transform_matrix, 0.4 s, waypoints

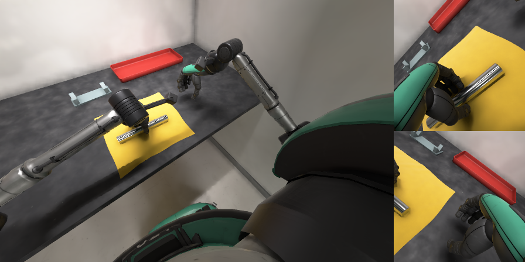R 516 -231 931, -2 19 -98, 93 36 5, 45, tips 15 17 124, 21 77 125, 4 77 126, -12 78 122, -28 80 109. L 468 -32 881, 0 1 -100, -100 -2 0, 31, tips 16 -24 124, 21 -71 125, 4 -69 125, -12 -68 121, -28 -73 110. Base. Camera 116 -37 1298, 49 -31 -82, -47 -88 5
right matrix: -0.363 0.932 -0.019 0.516 0.914 0.360 0.187 -0.231 0.181 0.050 -0.982 0.931; gripper: 0.045; thumb: 0.015 0.017 0.124; index: 0.021 0.077 0.125; middle: 0.004 0.077 0.126; ring: -0.012 0.078 0.122; little: -0.028 0.080 0.109
left matrix: 0.017 -1.000 0.001 0.468 -1.000 -0.017 0.005 -0.032 -0.005 -0.001 -1.000 0.881; gripper: 0.031; thumb: 0.016 -0.024 0.124; index: 0.021 -0.071 0.125; middle: 0.004 -0.069 0.125; ring: -0.012 -0.068 0.121; little: -0.028 -0.073 0.110
base: 0.000 0.000 0.000

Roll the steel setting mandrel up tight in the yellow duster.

right matrix: -0.371 0.928 -0.022 0.460 0.911 0.369 0.187 -0.179 0.181 0.049 -0.982 0.919; index: 0.021 0.078 0.125
left matrix: -0.012 -1.000 0.011 0.442 -0.998 0.012 -0.056 -0.010 0.056 -0.012 -0.998 0.914; gripper: 0.047; thumb: 0.015 -0.016 0.124; index: 0.021 -0.078 0.125; middle: 0.004 -0.078 0.125; ring: -0.012 -0.078 0.121; little: -0.027 -0.080 0.109
